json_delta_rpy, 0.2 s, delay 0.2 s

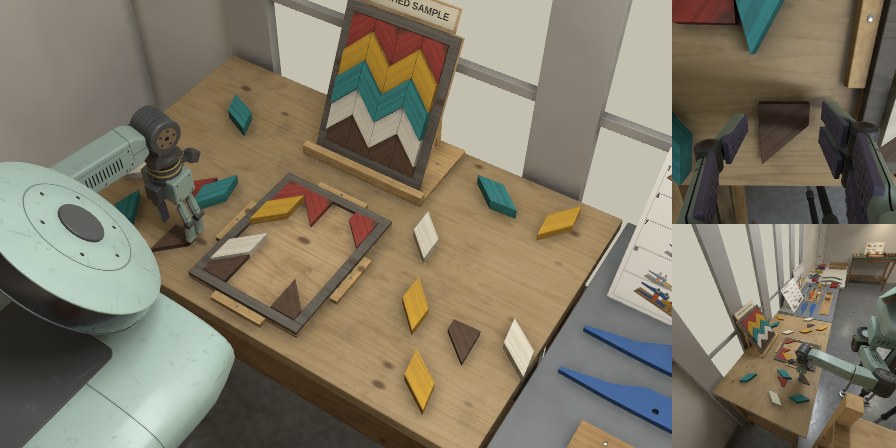R 556 303 895, 0 -1 -100, 1 -100 1, 68. Base. Camera -202 -659 2177, 54 40 -74, 57 -82 -3

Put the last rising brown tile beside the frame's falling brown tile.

{"arm": {"position": {"x": 0.0, "y": 0.0, "z": -5.0}}}
